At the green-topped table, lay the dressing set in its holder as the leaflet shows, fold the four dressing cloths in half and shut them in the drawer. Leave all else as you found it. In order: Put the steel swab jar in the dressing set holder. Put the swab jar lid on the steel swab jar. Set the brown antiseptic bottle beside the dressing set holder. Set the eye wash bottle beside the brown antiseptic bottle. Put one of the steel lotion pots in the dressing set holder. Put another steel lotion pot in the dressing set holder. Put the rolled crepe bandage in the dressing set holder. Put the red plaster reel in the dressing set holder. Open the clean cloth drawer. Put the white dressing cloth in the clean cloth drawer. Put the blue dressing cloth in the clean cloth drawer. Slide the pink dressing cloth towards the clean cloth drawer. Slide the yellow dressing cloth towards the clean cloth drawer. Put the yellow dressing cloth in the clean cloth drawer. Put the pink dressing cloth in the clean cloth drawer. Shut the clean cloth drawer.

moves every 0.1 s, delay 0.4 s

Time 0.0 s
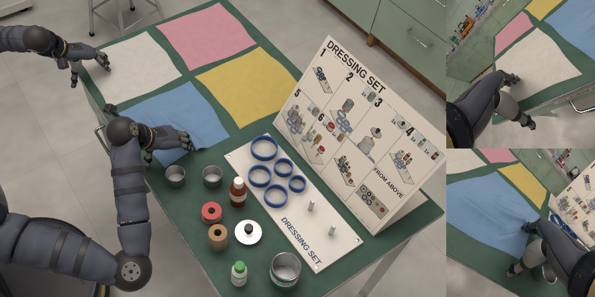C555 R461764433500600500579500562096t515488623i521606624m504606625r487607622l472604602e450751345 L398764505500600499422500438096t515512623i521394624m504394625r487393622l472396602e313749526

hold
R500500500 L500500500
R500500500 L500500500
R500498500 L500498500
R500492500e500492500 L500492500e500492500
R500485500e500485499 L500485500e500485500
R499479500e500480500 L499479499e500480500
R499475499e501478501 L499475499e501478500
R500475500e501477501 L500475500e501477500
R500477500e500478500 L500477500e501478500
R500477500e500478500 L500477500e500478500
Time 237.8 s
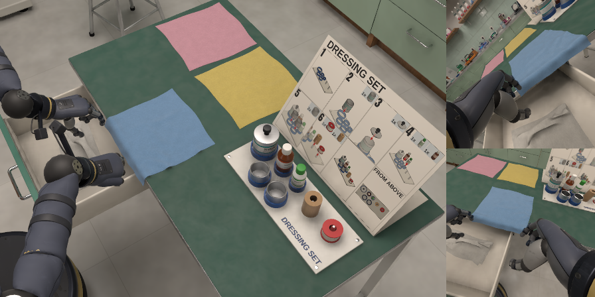C555 R425744406463586535588520544041t515509624i515585626m506544574r490540566l478539560e422683299 L407764454519598510414521453032t515486624i515421626m506457574r490460566l478461560e326702499

R482485516513522538500e500500499
R485485515513522541500e500501499
R489483513513523543500e499501499
R493483511511524545500
R497483509510524547500
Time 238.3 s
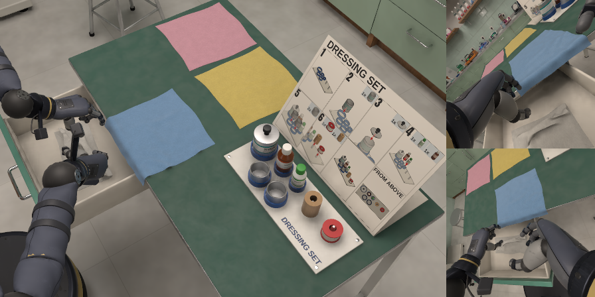C555 R412737417443542570575562524041t515509624i515585626m506544574r490540566l478539560e422685298 L407764454519598510414521453032t515486624i515421626m506457574r490460566l478461560e326702499

R502485508510524549500
R506487505510523551500e500502499
R509490503510523552500e500502499
R513492501509523552500e499503499
R514495499510521552500e499504499
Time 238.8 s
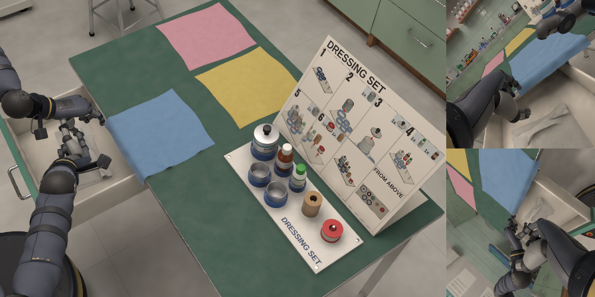C555 R409726424471484595512597520041t515509624i515585626m506544574r490540566l478539560e421686298 L407764454519598510414521453032t515486624i515421626m506457574r490460566l478461560e326702499

R514498496511520552500e499503499
R516502494511520551500e499503499
R517505492511520550500e499502499
R517507490512519549500e498503499
R516509489514519547500e499503499
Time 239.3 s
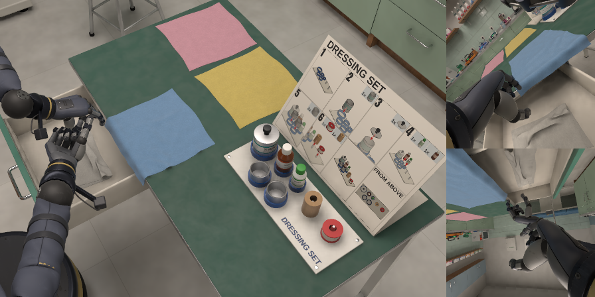C555 R418721424538473588439565546041t515509624i515585626m506544574r490540566l478539560e420688297 L407764454519598510414521453032t515486624i515421626m506457574r490460566l478461560e326702499

R516511487515519544500e499503499
R515512486515519542500e498504498
R514512486515518539500e498504499
R512512486515517536500e499502499
R511512485515517533500e499502500
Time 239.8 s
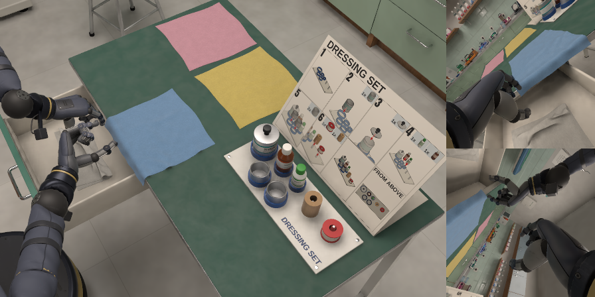C555 R429726418576513564437486577041t515509624i515585626m506544574r490540566l478539560e420689296 L407764454519598510414521453032t515486624i515421626m506457574r490460566l478461560e326702499

R510512485515517530500e499503500
R509512485514516526500e499503500
R508511485513515523500e499502500
R507510486512514520500e500501500
R506508487511513517500
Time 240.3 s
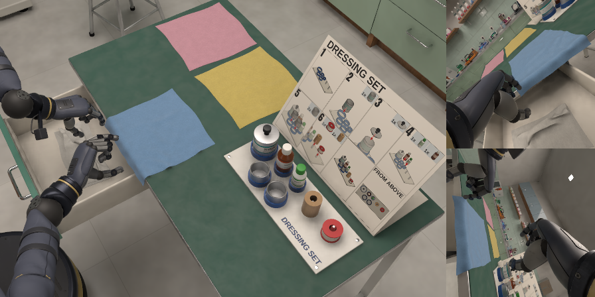C555 R436734410571551548492437578041t515509624i515585626m506544574r490540566l478539560e419691295 L407764454519598510414521453032t515486624i515421626m506457574r490460566l478461560e326702499

R505507489510512514500
R504506490508510512500
R503505492506508510500
R502504493505506507500
R501503495504505504500
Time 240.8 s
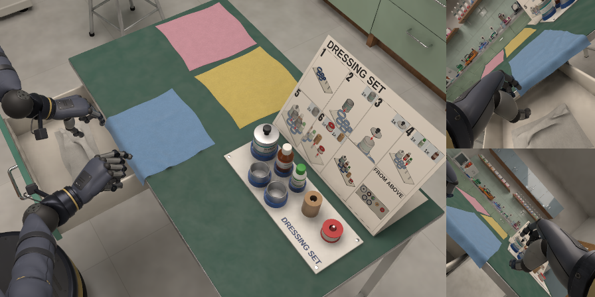C555 R440740402560567544538428558041t515509624i515585626m506544574r490540566l478539560e418692295 L407764454519598510414521453032t515486624i515421626m506457574r490460566l478461560e326702499

R501502497502503502500
hold
hold
hold
R500502503 L500501500501500498500t500506500i500494500
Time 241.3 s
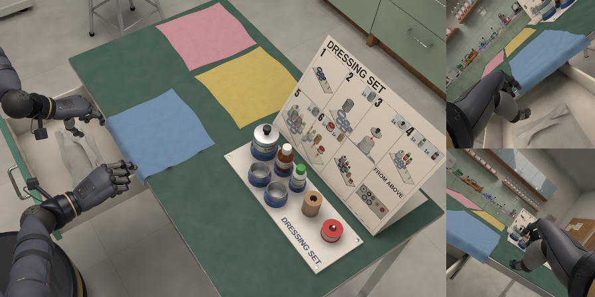C555 R441743398556570544555429544041t515509624i515585626m506544574r490540566l478539560e418693295 L407764454519598510414521453032t515486624i515421626m506457574r490460566l478461560e326702499

R500506505 L501501501503500496500
R499512509501500499500 L503503501504500492500
R499517512e509513518 L504504501505500489500
R499520515501500499500 L504505502507500487500
R500521517501500498500 L505505502508500486500e500512495
R499522516501500498500 L505505502508500485500e501512494
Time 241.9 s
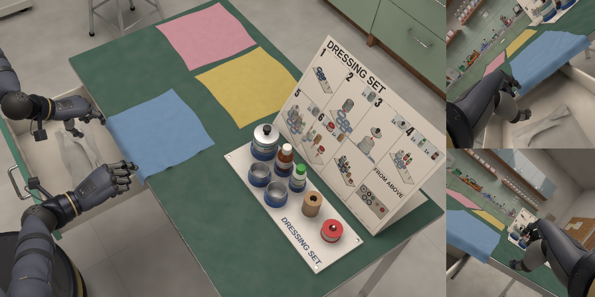C555 R441744399555571544555429544041t515509624i515585626m506544574r490540566l478539560e419694296 L407764454521597512415525454038t515490624i515417626m506457574r490460566l478461560e326703498

R499522516501500498500 L505505502508500485500e500514493
R499522517501500498500 L505506502508500485500e499515492
R499522517501500498500 L505506502507500485500e500515491
R500520515501500499500 L504506502507500486500
R499518513501500499500 L504505501506500488500
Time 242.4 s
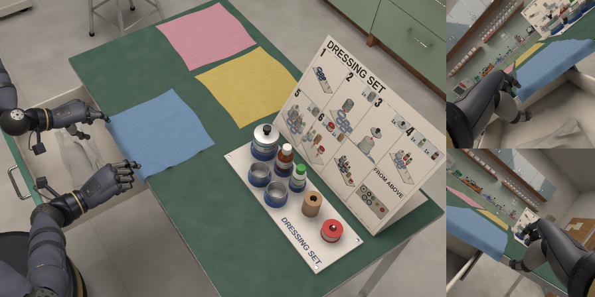C555 R441755407557568546553427542041t515509624i515585626m506544574r490540566l478539560e423703307 L410766455544587524424550459041t515492624i515415626m506457574r490460566l478461560e326710496

R500513510501500499500 L503503501505500491500
R500509506 L501502501503500494500
L500501500
hold
hold
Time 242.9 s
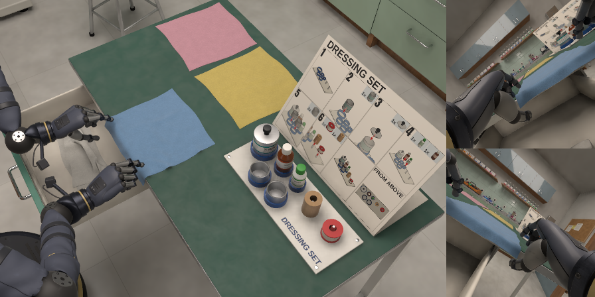C555 R441766416559565547551424541041t515509624i515585626m506544574r490540566l478539560e423713318 L414768457564569535440573467041t515492624i515415626m506457574r490460566l478461560e326718491

hold
R502500502 L503500502
R504500503 L505500504
R508500505 L508500505
R510500507 L510500506e505495499
R511500507 L511499507
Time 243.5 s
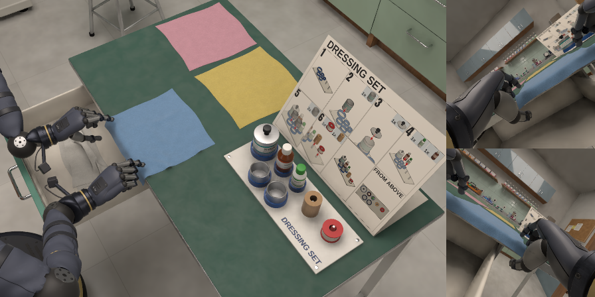C555 R441768417560565547551424541041t515509624i515585626m506544574r490540566l478539560e423715319 L414769457567564537444577469041t515492624i515415626m506457574r490460566l478461560e326719490

R511500507 L511499507
R509499505e504497506 L509499506
R506497504 L506497504
R502495502 L502496502
R499494500 L499495500
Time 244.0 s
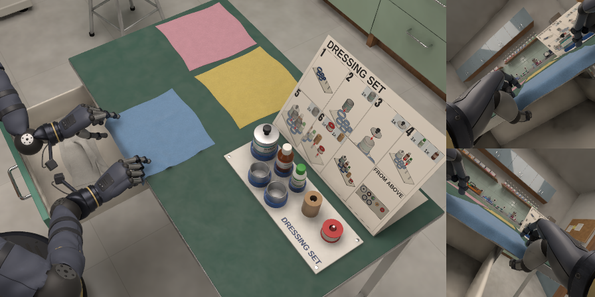C555 R445768420560565548550424540041t515509624i515585626m506544574r490540566l478539560e424714321 L419768460567564537444577469041t515492624i515415626m506457574r490460566l478461560e327718490

R498493499 L497494499
R497493498 L497493498
R497494498 L497493498
R497494498 L497493498
R497493498 L497494498
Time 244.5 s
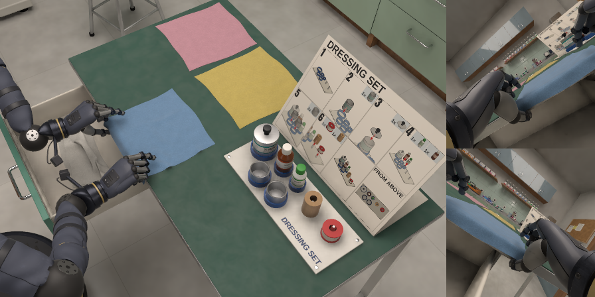C555 R447767422559565548551424541042t515507624i515585626m506544574r490540566l478539560e425713323 L421767462567564537444577469041t515492624i515415626m506457574r490460566l478461560e328717490

R497493498 L498494498
R498494499 L498493499e502494502
R500494500 L499494500
R501495500 L500496500
R500497500 L501497500
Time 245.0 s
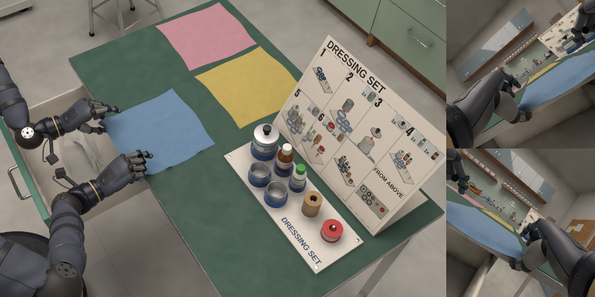C555 R446763421560565547551424541041t515508624i515585626m506544574r490540566l478539560e425712321 L420764461567564537444577469041t515492624i515415626m506457574r490460566l478461560e327716491

hold
L500499500
hold
hold
Rt500506500i500497500 L499500500t500494500i500504500
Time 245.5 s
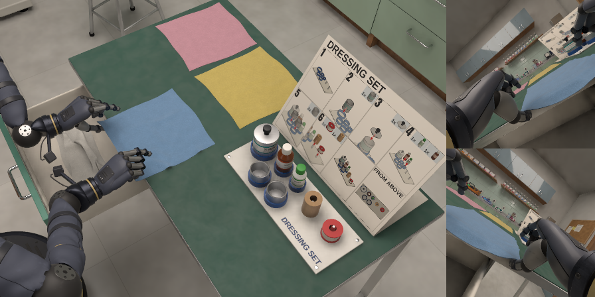C555 R446761421560565547551424541041t515508624i515585626m506544574r490540566l478539560e425710320 L419761461567564537444577469041t515492624i515415626m506457574r490460566l478461560e327714492

R499501500t500507500i500496500 L499501500t500493500
R499502499i500496500 L498502499i500504500
R498502498t500504500i500496500 L498503499t500496500i500505500
R498502498t500503500i500495500 L498503499t500497500i500505500
R498503499t500503500i500495500 L498502500t500497500i500505500
R499503499t500503500i500495500 L498502499t500497500i500506500
R499502499t500504500i500494500 L498503499t500496500i500506500
